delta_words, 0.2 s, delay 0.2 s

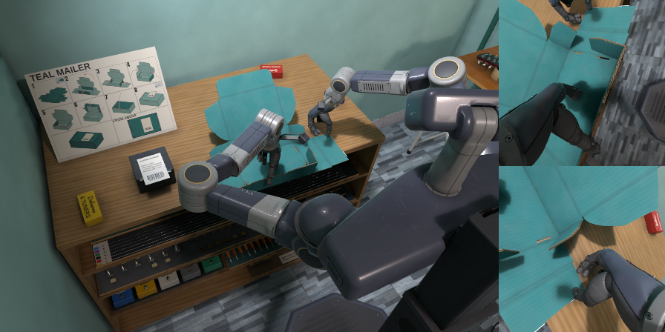R 276 987 1042, 29 93 -24, -72 37 59, 29, tips 15 25 124, 24 69 126, 6 68 125, -10 40 66, -21 39 60. L 81 971 830, -8 92 -39, -18 -40 -90, 96, tips 16 14 122, 23 -106 124, 6 -101 125, -10 -40 66, -22 -39 60. Base. Camera 1839, 1 75 66, 100 -1 0

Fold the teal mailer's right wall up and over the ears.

R right 1 down 4 near 1 tipaway 0 open 1t500500500i500501500m500500500r500500500l500501500 L left 9 down 5 tipnear 1 cw 9 close 1t498496501i500500500m500485498r500500500l500500500 B500500500
